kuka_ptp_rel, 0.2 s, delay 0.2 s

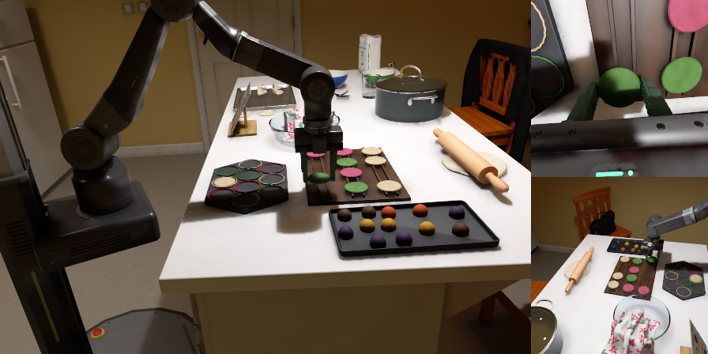R joints 28 47 69 0 64 -91, 545 -330 56, 0 0 -100, 89 -45 0, 55. Torso joints 441. Base. Camera 55 -1146 503, 36 83 -42, 90 -42 -7

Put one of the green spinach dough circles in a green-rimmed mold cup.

PTP_REL {A1 -2.70, A2 -4.69, A3 7.17, A4 0.01, A5 -2.47, A6 2.70}
GRIP(55.1)
